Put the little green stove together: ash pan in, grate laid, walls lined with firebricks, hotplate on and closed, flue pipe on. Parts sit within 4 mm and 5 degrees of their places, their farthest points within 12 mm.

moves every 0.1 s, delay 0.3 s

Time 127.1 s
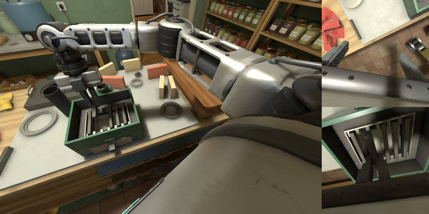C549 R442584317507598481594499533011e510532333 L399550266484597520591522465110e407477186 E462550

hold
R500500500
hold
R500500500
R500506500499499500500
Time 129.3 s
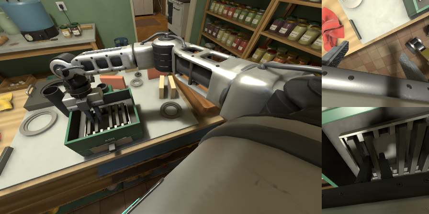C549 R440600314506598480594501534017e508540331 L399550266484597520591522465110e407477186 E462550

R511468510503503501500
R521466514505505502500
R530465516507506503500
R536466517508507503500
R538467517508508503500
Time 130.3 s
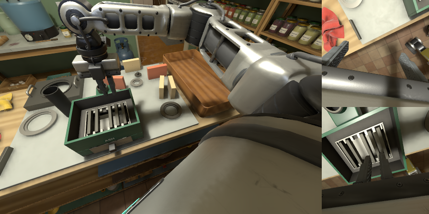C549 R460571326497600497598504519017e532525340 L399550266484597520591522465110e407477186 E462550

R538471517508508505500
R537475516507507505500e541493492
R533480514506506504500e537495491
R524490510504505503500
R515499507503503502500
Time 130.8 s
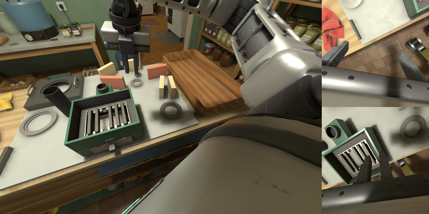C549 R479556334489599511599510507017e556519340 L399550266484597520591522465110e407477186 E462550

R507503504
hold
hold
hold
hold
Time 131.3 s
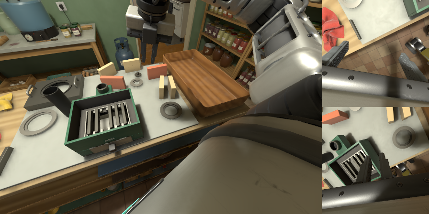C549 R493550340484596521599517499017e570519336 L399550266484597520591522465110e407477186 E462550

hold
L498499500
L495498501502500501500
L490497502504501502500
L485495502506501503500
L479492502508501504500
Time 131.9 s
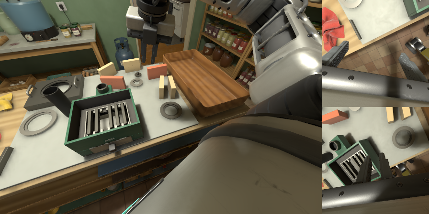C549 R492550340484597521599516499017e569519336 L398550266484597520591523465110e407477186 E462550

L474490502509502505500
L470488502511503506500e498510481
L466487501512503508500
L463486499513503510500
L460486497514503511500
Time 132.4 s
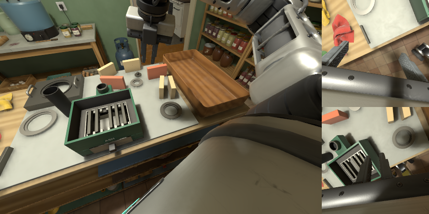C549 R492550340484597521599516499017e569519336 L389547267479592532588532466110e405481179 E462550

L458486496514504512500e495524474
L457486495514505514500e495527475
R500500500 L458488495514505515500e494532476
L460491494514506516500e494537478
L463494496513506518500e494540480
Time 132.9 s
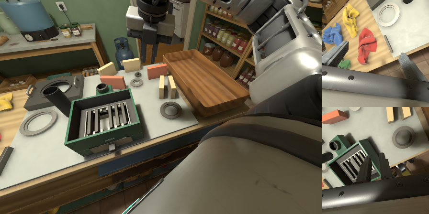C549 R492550340484597521599516499017e570519336 L371540267468579552580552471110e403491166 E462550

L467496499513507521500
L470498503512508523500
L475498508511510527500e492549496
L480494514509511534500e491552503
L487489520507511541500e490550510
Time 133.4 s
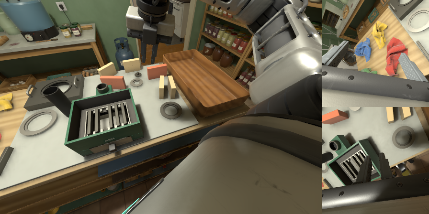C549 R492550340484597521599516499017e569519336 L348535264454547576553583481110e399511155 E462550

L495485523505511546500e490541517
L505479528503511551500
L513480529500510555500
L522482531498510558500
L533486532498511560500
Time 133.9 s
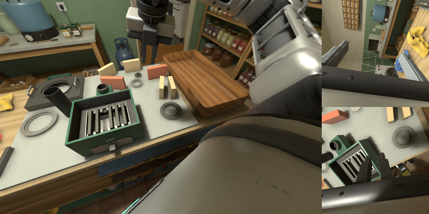C549 R492551340484597521599516499017e570519336 L340531273456502590487599491110e395536158 E462550

L542493533498512561500
L548503533498513562500e490504529
L552511533497515562500e490497530
L554520529497517561500e490493531
L552529524498519560500e491490531
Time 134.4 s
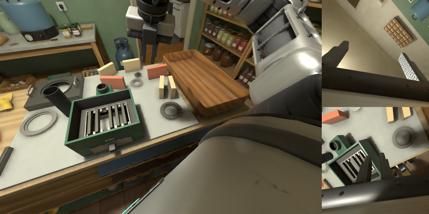C549 R492550340484597521599516499017e569519336 L354522289492473596406534502110e389545172 E462550

L546536518497522558500e493487530
L538540512496523556500e494484530
L527544504495524554500e495481528
L515544497494525551500e496479527
L504541491492526547500e498477525
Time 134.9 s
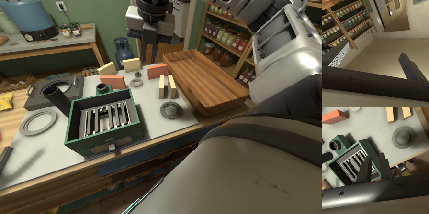C549 R492550340484597521599516499017e569519336 L381534304545499589434432533110e384542189 E462550

L493536487490525544500e501477523
L484529482489524540500e501476520
L477521479487523536500e503476516
L472513477486520532500e503477516
L469506476486518528500e504478513
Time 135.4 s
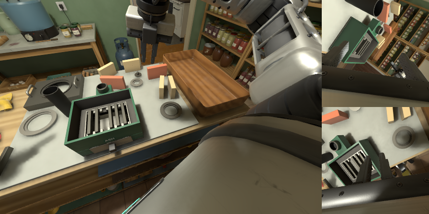C549 R492550340484597521599516499017e569519336 L388555303557553563522417550110e383530202 E462550

L469500476486515525500e504480510
L471495478486513521500e505481510
L474492479487510518500
L477490482488508515500
L481489484490506511500
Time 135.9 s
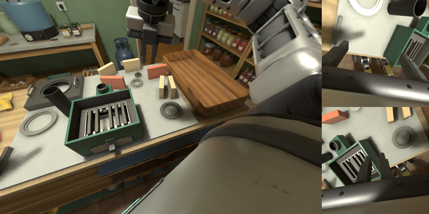C549 R492550340484597521599516499017e569519336 L374563291529592527581461544110e385519209 E462550

L486491488493504508500
L491494492495503506500
L495496495
L498498499499500501500
hold
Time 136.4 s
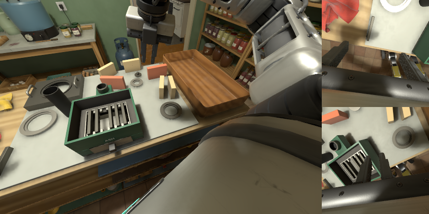C549 R492550340484597521599516499017e569519336 L362558281504600504594495535110e387512213 E462550

hold
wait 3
L501501499
hold
hold
hold
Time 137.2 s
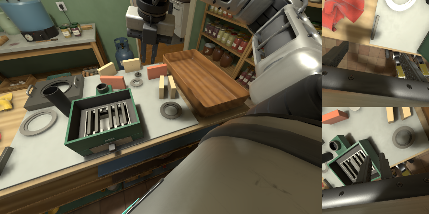C549 R492550340484597521599516499017e569519336 L360556279500600500594500533110e387511213 E462550

L499510500500500500460
L498523501500500500460
L498538501500500500460
L499548501500500500460
L500554500
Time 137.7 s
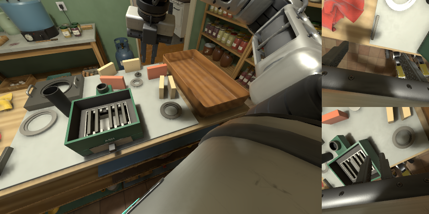C549 R492550340484597521599516499017e569519336 L360558279500600500594500533102e387512213 E462550

L500556500e497520501
L499555500e499519501
L500551500
L500540500
L500528500
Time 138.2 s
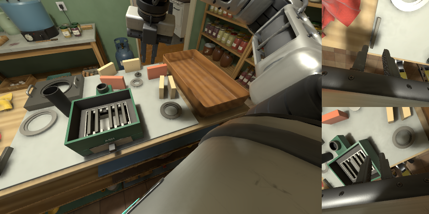C549 R492550340484597521599516499017e569519336 L359584279500600500594500533032e385522212 E462550

L500514500
hold
hold
hold
hold
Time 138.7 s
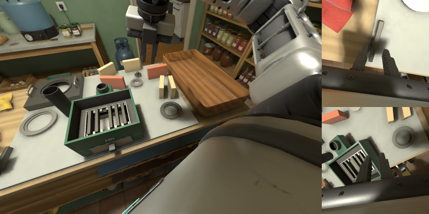C549 R492550340484597521599516499017e569519336 L359602279500600500594500533032e385530214 E462550

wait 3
L500508499500501500500
L500516498500502500500
L500522499
L500523500
L500520500
L500515500
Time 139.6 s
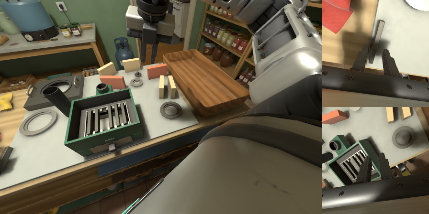C549 R492550340484597521599516499017e569519336 L359604279500600500595500532032e385531214 E462550

hold
L500502500
L500500500
L500500500500500500468
hold
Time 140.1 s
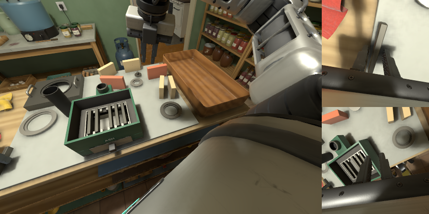C549 R492550340484597521599516499017e569519336 L359614279500600500595500531032e385535216 E462550

hold
hold
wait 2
L500490500
L500477500
L502462502
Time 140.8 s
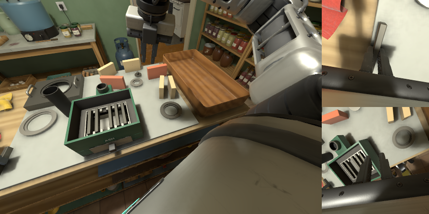C549 R492550340484597521599516499017e569519336 L359614279500600500595500531011e385535216 E462550

L506452503
L512448505
L520450509e501475499
L530459513e503476502
L539469517e504481507
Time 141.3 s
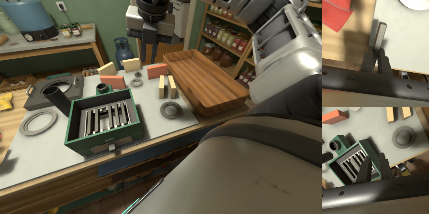C549 R492550340484597521599516499017e569519336 L361597280500600500595500531011e385529213 E462550

L546481520e504490513
L549491522e505494517
L550499522500499500500e507495522
L550501522
L551501522
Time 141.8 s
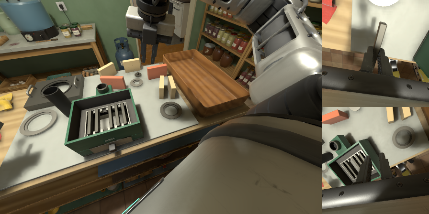C549 R492550340484597521599516499017e569519336 L380581288500600500595500531011e386519215 E462550

L551501522
L550502522
L550502523
L550501522
L550501522500499500500
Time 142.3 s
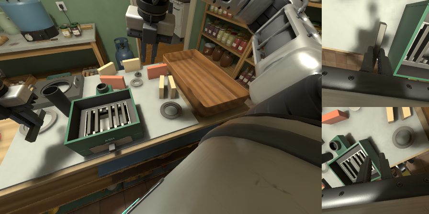C549 R492550340484597521599516499017e569519336 L407581300499600500595501532011e391517228 E462550

L550503522
L549506522
L541510518
L531513514
L517516508
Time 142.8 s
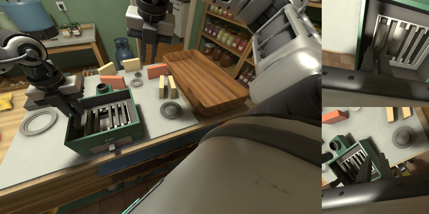C549 R492550340484597521599516499017e569519336 L434583312499600499594501533011e402517246 E462550

L506516503
L500510500
hold
hold
hold
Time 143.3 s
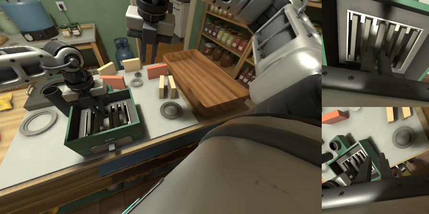C549 R492550340484597521599516499017e569519336 L446590317500600500594501533011e411522255 E462550

L501505500
L501512500e501503501
L501516500501499499500e500505501
L500514500
L500512499500500500500
L500509500
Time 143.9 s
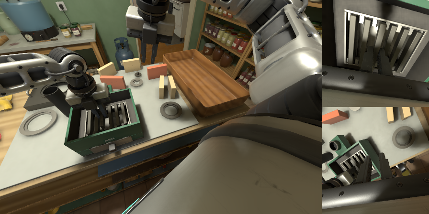C549 R492550340484597521599516499017e569519336 L446595317500600500594500533011e411523256 E462550

L500504500
hold
hold
hold
L500500500500500500510
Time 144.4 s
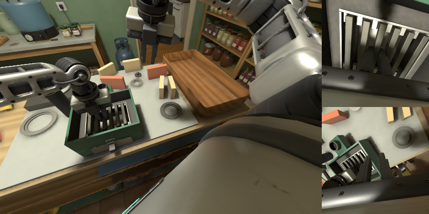C549 R492550340484597521599516499017e569519336 L446600316500600500594500534011e411526256 E462550

L500500500500500500506
hold
L500501500
L500495500
L500485500
R498498502499502501500 L497474496501499500500
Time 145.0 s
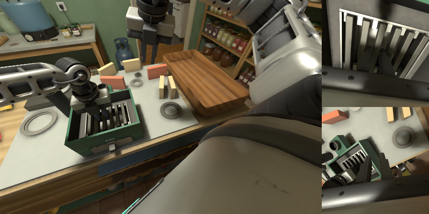C549 R492550340484597521599516499017e569519336 L446600317500600500594500534017e411526256 E462550

R494494505498505502500 L490468489501498501500
R487497511497511505528 L482465480502497502500
R479505519494518509500 L474465473503495502500
R473514524491523511500 L469467468504494503500
R470520527490525512500 L468468466504494503500
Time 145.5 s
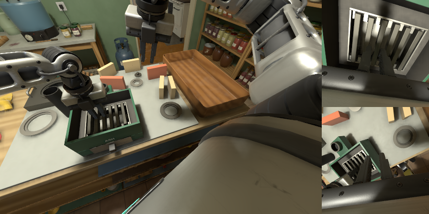C549 R491549341483597520598518496017e568519337 L444590314499600501594500535017e408520253 E462550

R469524528490526513500 L468469465504493503500
R469526528489526512500 L467470464503493502500
R469527528488526512500 L467471464503493502500
R468527529487526512500 L466471464504494503500e488489450
R469526529486526511500e480512503 L466471465504494503500e491491448
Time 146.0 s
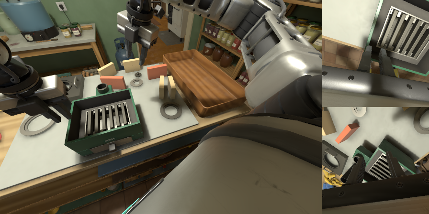C549 R477557353472595514583531454045e562523339 L428572298494599509589502545017e394509232 E462550

R469526528485525511500e477512503 L467471464504494502500
R468526528485525511500 L467473465504493502500
R468527528484524510500 L468477466504493502500
R468528527484523509500 L474485472504495502500
R467529526484522509500 L482496481503497502500
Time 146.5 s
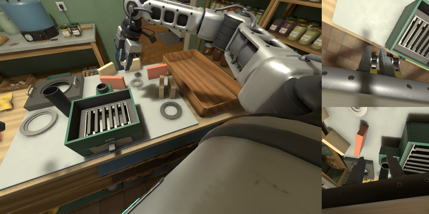C549 R462569367459591508549529418045e552530341 L412558281489598515584501554017e388505204 E462550

R471527521487518507500 L490502490501498501500
R479522514491511504500
R488513507496506503500 L499501499
R495505502
hold
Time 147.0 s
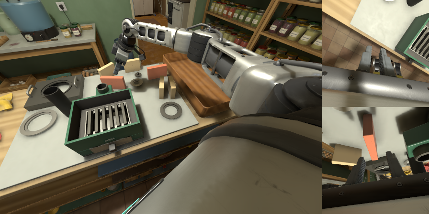C549 R446585381447585501506505400045e533540340 L399550266484596521579500562017e387509186 E462550

hold
hold
R495507501
R490514501
R487519500500499499500
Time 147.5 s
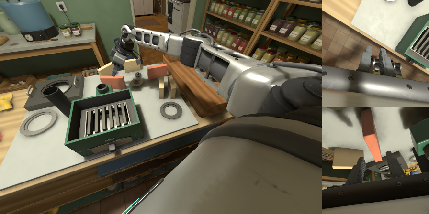C549 R441589384444583501498500400045e529542339 L398550266484597521578500562017e387509186 E462550

R487519500
R488517500
R491513501
R495507500
hold
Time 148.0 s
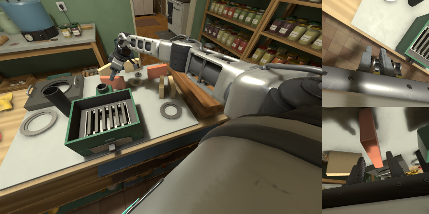C549 R436597384445583500499500400045e521544336 L398550266484597521578500562017e387509186 E462550

hold
R501499501500500500460
R500500501500500500460
R500500500500500500460
R500500500500500500477
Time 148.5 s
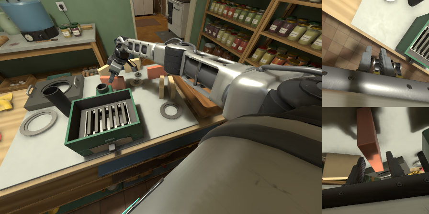C549 R434600384445583501499500400045e516546334 L398550266484597521578500562017e387509186 E462550

hold
hold
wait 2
R500489500
R500476499
R501458498501498500500
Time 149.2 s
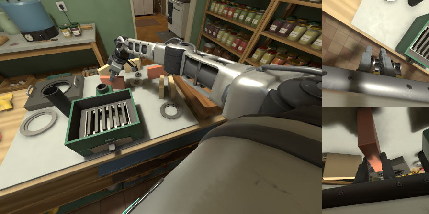C549 R434600384445583501499500400024e516545334 L398550266484597521578500562017e387509186 E462550

R503447495501496499500
R506442491502492497500
R509446485503488496500
R513455480504483494500
R515464477504480493500
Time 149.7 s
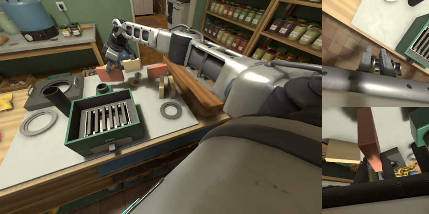C549 R435582383446584499503501400024e520538337 L398550266484597521578500562017e387509186 E462550

R515474476504478493500
R515482475503477494500
R516489475502477494500
R516492475502477495500
R515495475501477495500
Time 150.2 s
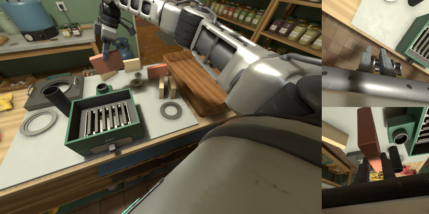C549 R442563371459591489537506407024e524527338 L398550266484597521578500562017e387509186 E462550

R515497475500477495500
R516498475499477496500
R516498476499477497500
R516498476498477497500
R515498475497477498500
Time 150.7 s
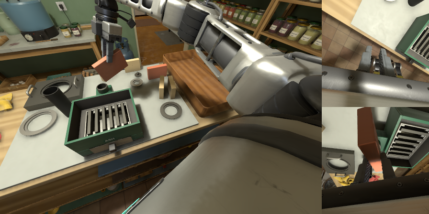C549 R450560358475594477572502431024e527525339 L398550266484597521578500562017e387509186 E462550

R515498475496477498500
R516498476495477499500
R516498476495477499500e505498500
R516498476494478500500e505493501
R515498476493478500500e505491500
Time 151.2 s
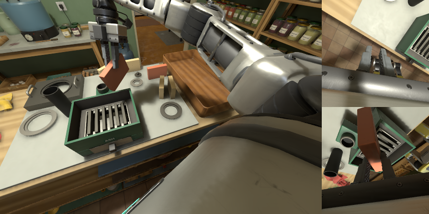C549 R459560345492593465595496468024e529526340 L398550266484597521578500562017e387509186 E462550

R515499476493478501500e505489500
R516501476492478501500e504492500
R515502477491480502500e506494500
R512506480492483502500e505497500
R509509485494487501500
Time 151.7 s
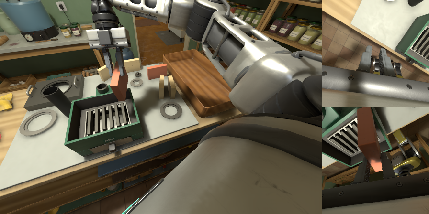C549 R467560332508588454599496510024e532523340 L398550266484597521578500562017e387509186 E462550

R505506492497493500500
R502501498499498500500
hold
hold
R499507500
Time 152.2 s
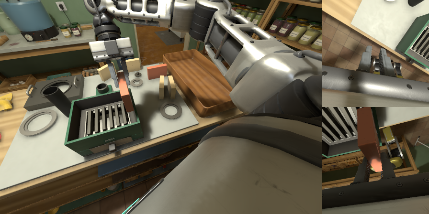C549 R472563324518583448594500533024e533522340 L398550266484597521578500562017e387509186 E462550

R498515500
R499520500
R500522500
R501525500
R501526501
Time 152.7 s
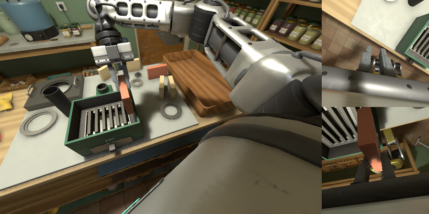C549 R472566324518583448594500533024e533524340 L398550266484597521578500562017e387509186 E462550

R501523501
R501520500
R500516500
R500512500
R500506500
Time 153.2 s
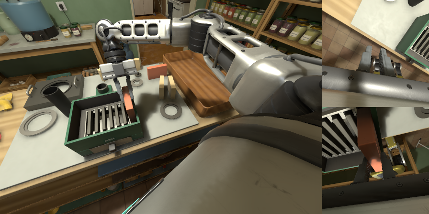C549 R472581324518583448594500533024e533530341 L398550266484597521578500562017e387509186 E462550

hold
hold
R500502500500500500514
hold
hold
hold
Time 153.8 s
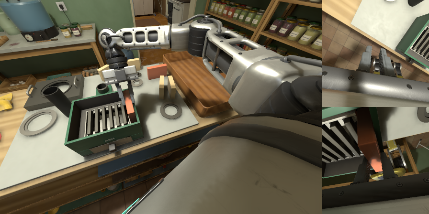C549 R472585324518583448594500533024e533533341 L398550266484596521578500562017e387509186 E462550

R500498500
R498491505e496492500
R497483511
R501481517502501500500
R509483523505501500508
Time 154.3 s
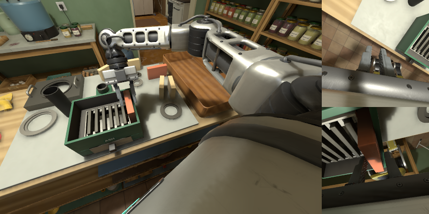C549 R472585324518583448594500533038e533533341 L398550266484597521578500562017e387509186 E462550

R522489531509502501500
R533494537512504502500
R540499539514505503500
R541501539515505503500
R542502538515505503500
